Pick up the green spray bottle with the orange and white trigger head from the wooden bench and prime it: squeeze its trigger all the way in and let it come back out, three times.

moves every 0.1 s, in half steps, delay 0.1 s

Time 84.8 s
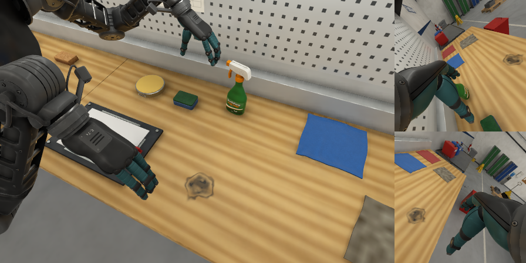C552 R461600302500600500587500451096t515488623i521606624m504606625r487607622e381618292 L496607411501600500413501549096t515512623i521394624m504394625r487393622e410605465

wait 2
Li501500500r500511501
Li502500500m501500500r500542494
Li502500500m502500500r502563467
Lr503551448
Lr503523456
hold
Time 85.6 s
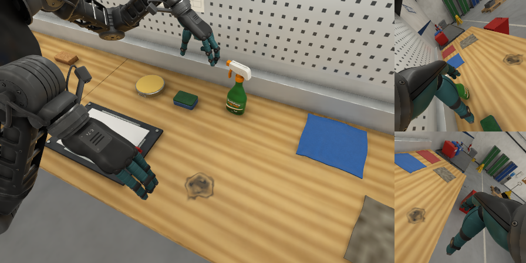C552 R461600302500600500587500451096t515488623i521606624m504606625r487607622e381618292 L496607411501600500413501549096t515512623i523394624m506394625r489457591e410605465

Lr500500492
Lt500499500i501501500m500501500r500499496
L510498501499494502500t500495501i500507501m500505500
L525494501497484503500
L539490503495476503500t500494501m500505500
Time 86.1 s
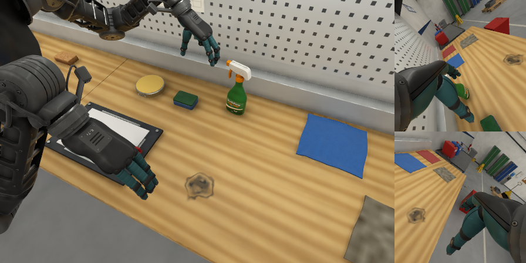C552 R460601302500600500587500451096t515488623i521606624m504606625r487607622e381618292 L497607411500600500412500547096t515510623i524397625m506395625r490460567e411605465

L545490503495470503500t500494501i500502500m500502500
L545488503496466501500t500486502i500506501m500506500r500500497
L543488502496464501500t500501500i501500500m500502500r499500500
L539488501496464501500t500504499
L537488503496464499500r500500501
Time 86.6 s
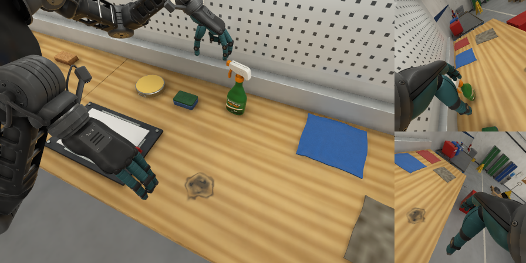C552 R461600302500600500587500451096t515488623i521606624m504606625r487607622e381618292 L508604412499600495402500521080t515499626i523405626m506403625r490459565e421603464

L535490502495464496500
L533492501494466498500
L534494499496466499500
L535496502496464499500
L533498501495464496500
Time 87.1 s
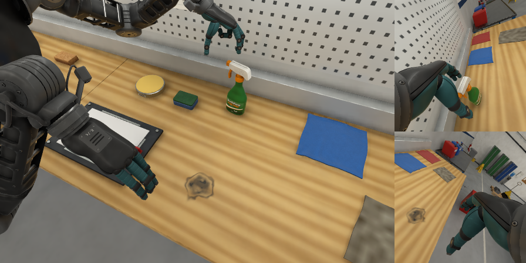C552 R460600302500600500587500451096t515488623i521606624m504606625r487607622e381618292 L518602412502600490401501488088t515505624i524402625m506402625r490459566e430601462

L531500501495466496500
L529502500494466498500
L529502502494466498500
L529504502495466496500
L527506502495466496500e524498482
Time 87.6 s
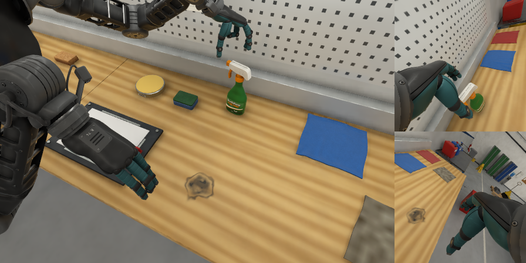C552 R461600302500600500587500451096t515488623i521606624m504606625r487607622e381618292 L526601412508599486410501457089t515505624i524402625m506402625r490459566e438600457

L525508501495466496500e522498482
L524506503495466496500
L522506502495468496500
L518506503495472496500
L515504505497476497500
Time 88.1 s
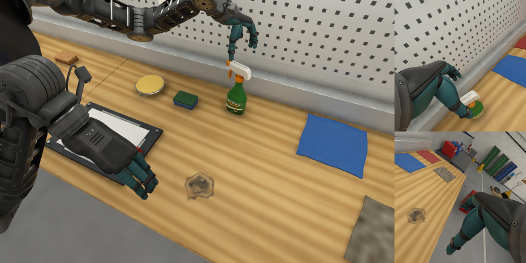C552 R461600302500600500587500451096t515488623i521606624m504606625r487607622e381618292 L533603413515598485427501431089t515505624i524402625m506402625r490459566e443601451

L512504503497480497500
L508504500498488499500
hold
hold
L499500502
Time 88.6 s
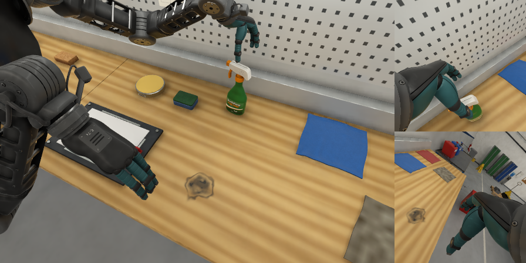C552 R461600302500600500587500451096t515488623i521606624m504606625r487607622e381618292 L536604413519597485438500421089t515505624i524402625m506402625r490460566e446601448

Lt500498500i499501500m500501500
L493510504t500487500i500512500m500512500
L480528511500498500500t500487500i500512500
L478544512t500488500i500511500m500512500
L483554508t500498500i500501500m500503500
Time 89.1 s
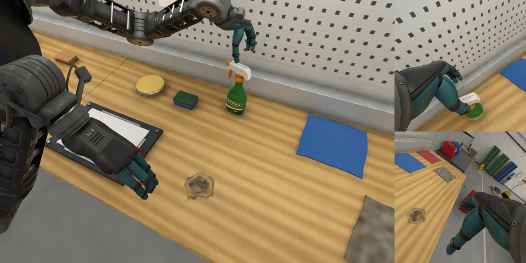C552 R461600302500600500587500451096t515488623i521606624m504606625r487607622e381618292 L534608415519597485439500421066t515494624i524413625m506413625r490460566e443603449

L496552501501500498500t501487500i499506500m500506499r500500499
L503546497t500495500i500505500m501505500r500501500e484510504
L506538495t500496500e493504502
L506530495t500495500i500503500m500503500
L503520497t501479496i499510499m499510498r500499498
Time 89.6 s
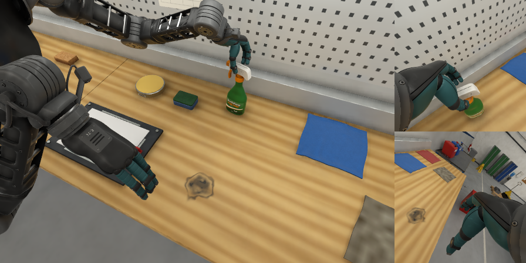C552 R461600302500600500587500451096t515488623i521606624m504606625r487607622e381618292 L533620415520597485439500421051t515485624i524420626m507420625r490460566e437606450

Lt500499500i500502500m500501500r500499500
Lt499506501
Lt499512501
Lt500501500i500501500m500501500
Lt500495500i500505500m500505500
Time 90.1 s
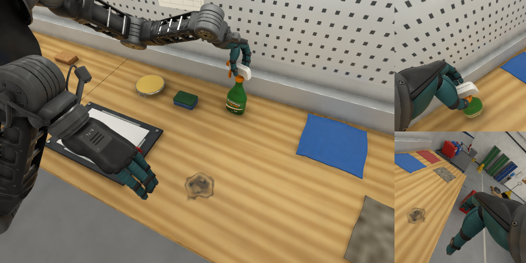C552 R461600302500600500587500451096t515488623i521606624m504606625r487607622e381618292 L533622414520597485439500421047t515484624i524422625m506422625r490459566e437607450

hold
Lt500495500i500505500m500505500
Lt500496500i500505500m500505500
Lt500496500i500505500m500505500
Lt500496500i500505500m500505500
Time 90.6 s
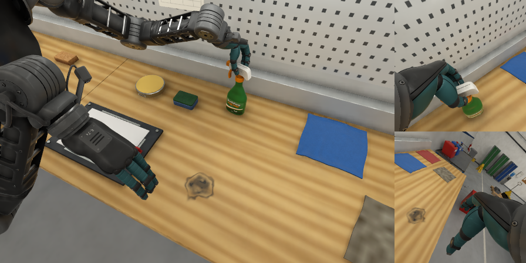C552 R460600302500600500587500451096t515488623i521606624m504606625r487607622e381618292 L533622414520597485439500421032t515476624i524430625m506430625r490459566e437607450

Lt500496500i500505500m500505500
Lt500496500i500505500m500505500
Lt500496500i500505500m500505500
Lt500501500i500501500m500505500
Lt500493498i500504499m500502499
Lt502482494i499508497m499506497r500500498
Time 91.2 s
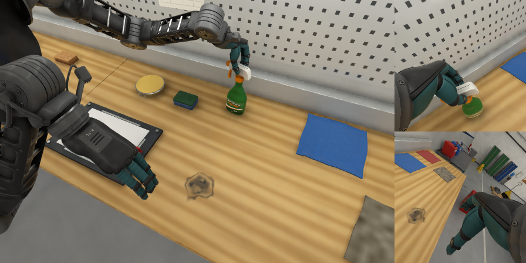C552 R461600302500600500587500451096t515488623i521606624m504606625r487607622e381618292 L534621415520597485439501421022t515474625i524436626m506437626r490459566e437607450

Lt503471490i498513496m499510495r500500497
Lt503472489i498514495m499512494
Lm500513494r500500497
Lt503473490i498515495r500500497
hold
Lr500500497
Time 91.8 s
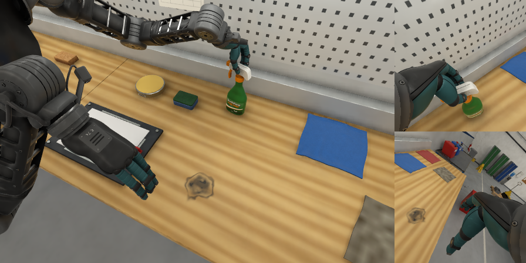C552 R460600302500600500587500451096t515488623i521606624m504606625r487607622e381618292 L533622414520597485439501421018t515470624i524437625m507437625r490459561e437607450

hold
L502486501
L502464501r500499498
L501436496500506500500
L498416487500512500500
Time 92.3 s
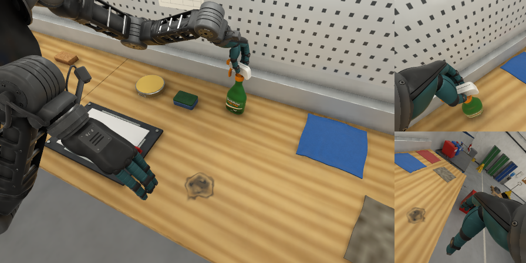C552 R460601302500600500587500451096t515488623i521606624m504606625r487607622e381618292 L533619414520597485439500421018t515470624i524437625m507437625r490459558e438607450

L492428477500522500500r500499499
L489462467500530500500
L484490462500534500500
L485496460498536499500e488498513
L485494460498536499500e490496514
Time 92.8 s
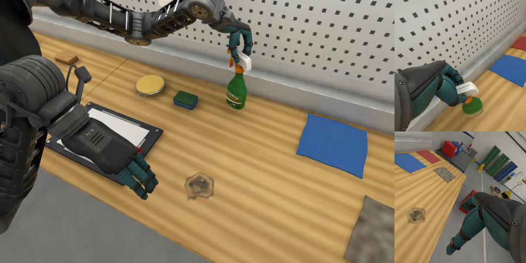C552 R460601302500600500587500451096t515488623i521606624m504606625r487607622e381618292 L531606407516597482423500436018t515470624i524438625m507437625r490458556e441604451

L486494463500536500500
L486496463500536500500
L487496461500536500500
L487494461498536499500
L487494461498536499500t505473490r500499499
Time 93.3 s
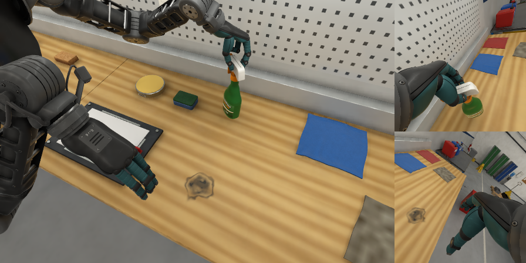C552 R460601302500600500587500451096t515488623i521606624m504606625r487607622e381618292 L526606397509597478406500465018t515470624i524438625m507437625r490457556e439603453

L485496460500536500500
L485496460500536500500
R510506501505498497500e496502493 L487494461498534499500
R523514500512494493500e491504481 L487494461498534501500
R536522498522490490500e486504469 L487496461499536502500
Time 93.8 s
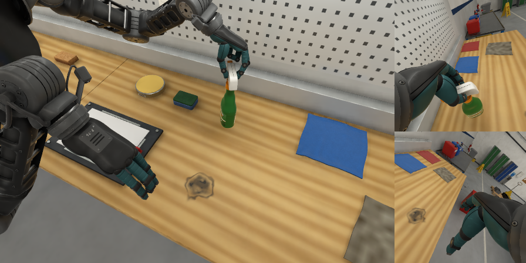C552 R461601302501600501587500451096t515488623i521606624m504606625r487607622e381618291 L522606386501597476400501497018t516471624i524437625m507437625r490457555e439603453

R544526498526488489500e485502458 L487496459500536500500
R548528500530486490500e487500459 L487494459500536500500
R548528500532486491500e489500466 L485494460498536499500
R548526500534488491500e491498472 L487494461498536499500
R546524501535488494500e495496474 L485496460500536500500
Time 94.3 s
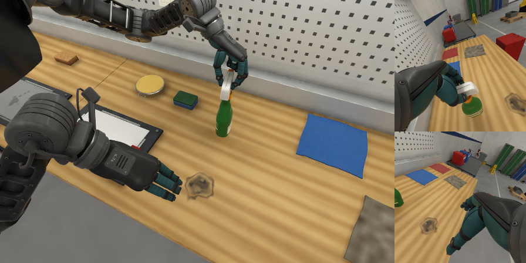C552 R473608303507596525592503462096t515488623i521606624m504606625r487607622e378618282 L518605375493597477405500530018t516471624i524437626m507437625r490457555e442601452

R544520500535488494500e497494474 L487494459500536500500
R542520498533490493500e498494472 L487496459499536502500
R541520502533490493500e497492474 L485496458499536502500
R539520501533490493500e501492475 L485494460498534499500
R539516501535490494500e502490478 L485494458498534499500
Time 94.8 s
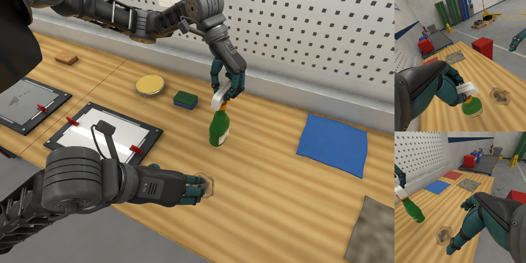C552 R484613305508584554596508473096t515488623i521606624m504606625r487607622e378616275 L513605364485597481420499560018t516471624i524437626m507437625r490457555e447600448

R537516501535490494500e504490480 L485496458500536500500
R537514501534490491500e507488483 L487494459500536500500
R534514504534490491500e510488488 L487494459499536502500
R532510505533492493500e513486491 L485494458499536502500
R532508505533492493500e516486494 L485494458498536499500
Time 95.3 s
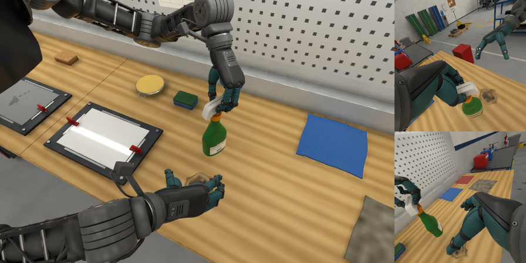C552 R493616306506562578599508486096t515488623i521606624m504606625r487607622e380613270 L509605353480597487444499583018t516471624i524437626m507437625r490457555e454600440

R529506507535492494500e519486499 L483496458498536499500
R526502510535492494500e521490513 L485496458500536500500
R524498511533494493500 L487494459500534500500
R521496513531494494500 L487494461500532500500
R515496513528494496500 L487494465500530500500
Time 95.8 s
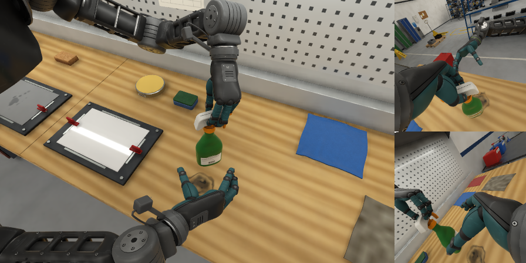C552 R501616309503535594600505495096t515488623i521606624m504606625r487607622e386610272 L504605342477597494474500596018t516471624i524437626m507437625r490457555e460599429

R513494512524494495500 L488496469500526500500
R510494509520494496500e518486509 L491496474499522502500
R508494509516496496500e513486500 L494496479500518500500
R505496504509498497500 L496494486498512499500
hold
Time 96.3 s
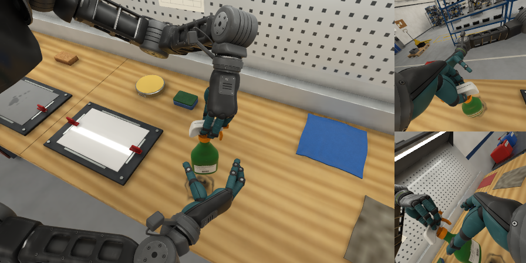C552 R504614312499514599600501501096t515488623i521606624m504606625r487607622e391607276 L501604334476597500497499600018t516471624i524437626m507437625r490457555e463597420

L500498500500500500500
hold
hold
hold
R498502522502502501500r500496500e492508500 L502496501
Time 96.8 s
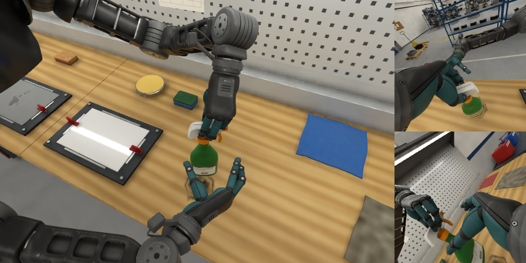C552 R504614312498512599600500502096t515488623i521606624m504606625r487607622e392606277 L501604334476597500499500600018t516471624i524437626m507437625r490457555e463597419

R493504546t500511503i500494502m500497501e485516502
R490506562t500504501i500496501m500496500e482518505
R490506564t500515503i500491502m500494500e485514502
R489504557500502500500t500497499i500501499m500498499e486514504
R490506547e486514511
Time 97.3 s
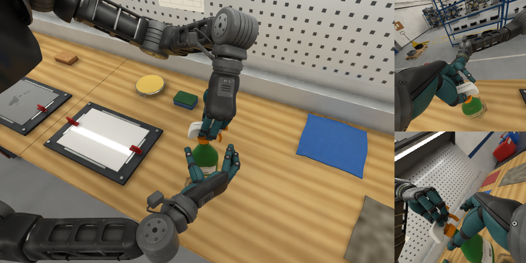C552 R502615324499512599600500501089t515496625i521597627m504602626r488603622e389609277 L501604334476597500499500600018t516471624i524437626m507437625r490457555e463597419

R493506539m500501500e492510512
R495502530
R497500516
Ri500505498
R499500502 Li497516494m499511495
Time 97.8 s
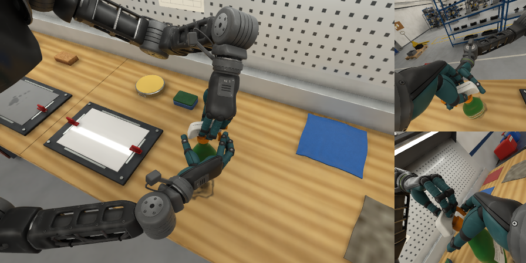C552 R500616333500512599600500500094t515492624i521598626m504602625r488603622e386612279 L501604334476597500498500600018t518471624i524437626m507438625r490457555e463597419

Ri501506498
Rt500507500i501506498m500494500r500494500
Rt500513501i500504499m500488500r500488500
Rt500513500i500503499m500488500r500488500
Rt500511500m500488500r500488500
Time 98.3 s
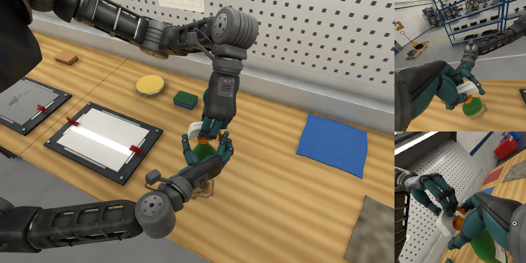C552 R500616333500512599600500500086t515498625i521602625m504596625r488596622e386612279 L501604334476597500498500600018t517471624i524437626m507438625r490457555e463597419

Rt500511500m500501500r500488500
Rt500513500r500488500
Rt500511500r500488500
Rt500509500r500488500 Lt501472489i497515494
Rt500508500r500488500
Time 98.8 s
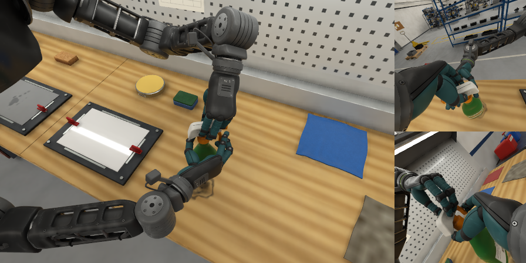C552 R500616333500512599600500500066t515517625i521602625m504594625r488577622e386612279 L501604334476597500498500600018t517471624i524437626m507438625r490457555e463597419

Rt500508500r500489500
Rt500503499i500497501m500498500r500520500
Rt502518495i499486503m500492500r500528500
Rt504532488i499477504m500486499
Rt504536485i499476503m500486499
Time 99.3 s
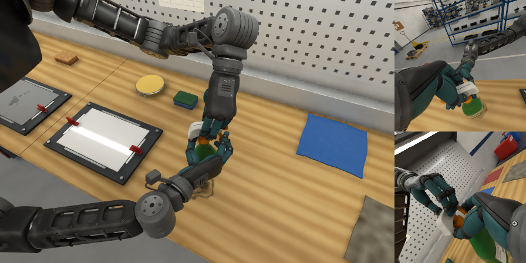C552 R500616333500512599600500500059t515523624i521600626m504593625r487584623e386612279 L501604334476597500498500600018t516471624i523437625m507438625r490457555e463597419

Rt504537484i500478501m500487498r500500499
Rt505534485i499477499m500491499r500494500
Ri499478498m500492499
Rt506534485i499479498m501492499r500494500
Rt506534484i499479498m501493499r500495500
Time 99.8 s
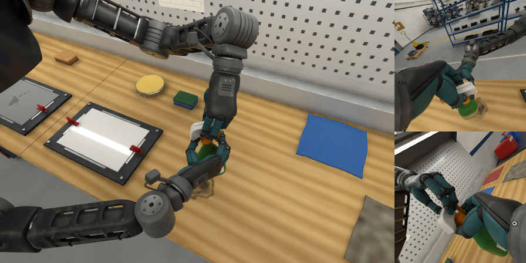C552 R500616333500512599600500500036t515532622i521589627m503579624r488588622e386612280 L501604334476597500498500600018t516471624i523437625m507438624r490457555e463597419

Rt506534484i499476497r500495500
hold
Rt504526489i500481499
Rt501508497i500493501m500499500r500501500
Rt500498500i500500501m500501500r500503500
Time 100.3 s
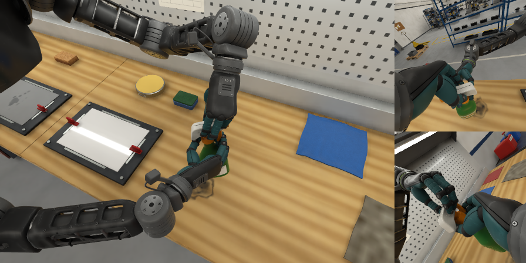C552 R500616333500512599600500500032t515535622i521590625m504575624r488583622e386612279 L501604334476597499498500600018t515471624i523437625m507438624r490457555e463597419

Rt500497500i500503501m500504500r500505500
Rt500498499i500502500m500505500r500507500
Rt499476500i500507500m501517500r500516500
Rt499468499i500506499m501520500r500513500
Rt500471500i500506499m502521500r500506499
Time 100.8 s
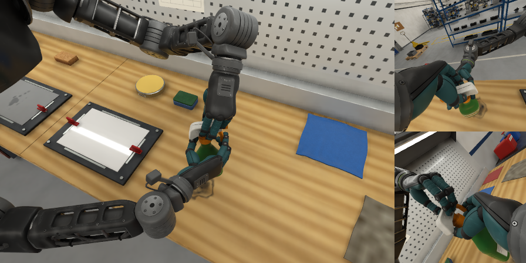C552 R500616333500512599600501500054t515522624i521601625m503583624r488592622e386612279 L501604334476597500499500600018t515471624i523438625m507438624r490457555e463597419

Rt500489499i501503498m502514499r500496499
Rt500501500m500499500
Rt500504501i500502499m499492501
Ri500501500m499491501
Ri499500500
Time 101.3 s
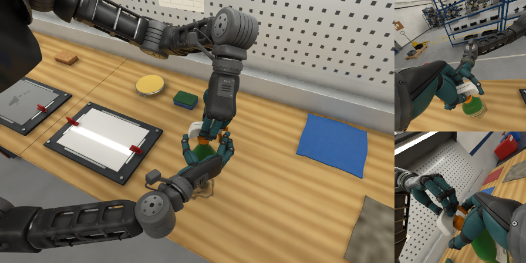C552 R500616333500512599600500500088t515499624i521605625m504599625r488595621e386612279 L501605334476597500499500600018t515471624i523437625m507437625r490457555e463597419

hold
Ri500497501
Ri500494501
Ri500492501
Ri500493500
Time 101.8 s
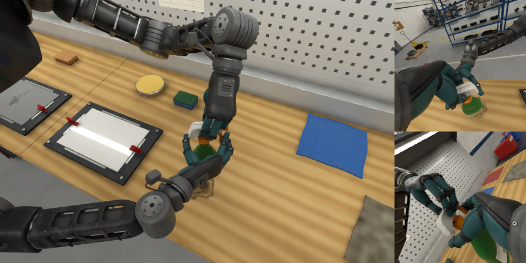C552 R500616333500512599600500500084t515499625i521602625m504595625r488595621e386612279 L501604334476597500499500600018t515471624i523438625m507437625r490457555e463597419

hold
Ri501497499
hold
hold
Ri500498501
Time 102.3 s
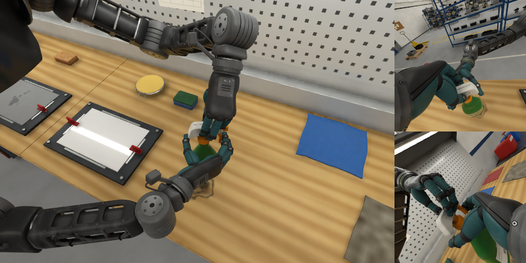C552 R500616333500512599600500500081t515499625i521596624m504595625r488595621e386612279 L501604334476597500499500600018t515471624i523438625m507437625r490457555e463597419

hold
hold
Rt500505500i500497501m500494500r500493500
Rt500511500i500498500m500488500r500487500
Ri500499500m501500500r500487500
Rt500510500m500502500r500487500
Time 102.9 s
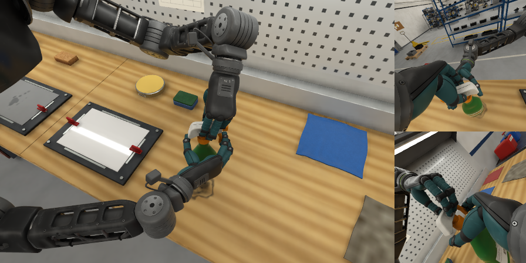C552 R500616333500512599600500500074t515504625i521595625m504592625r488588621e386612279 L501604334476597500499500600018t515471624i523438625m507437625r490457555e463597419

Rt500509500r500488500
Rt500509500r500488500
Rt500509500r500489500
Rt500509500r500494500
Rt500509500r500496500
